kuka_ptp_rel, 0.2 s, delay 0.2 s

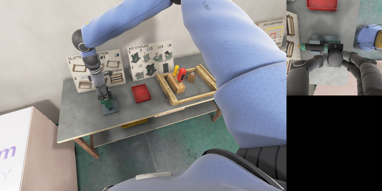R joints 104 11 -118 100 -63 8 -2, 717 68 217, 0 0 -100, -100 -1 0, 38, tips 0 -30 176, 15 30 178, -15 31 178. Torso joints 842. Base. Head -17 51. Camera 131 -26 851, 60 -18 -78, -29 -96 0

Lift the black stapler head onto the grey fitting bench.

PTP_REL {A1 -0.34, A2 -3.82, A3 1.28, A4 -1.69, A5 -0.60, A6 0.55, A7 2.41}
GRIP(23.0)
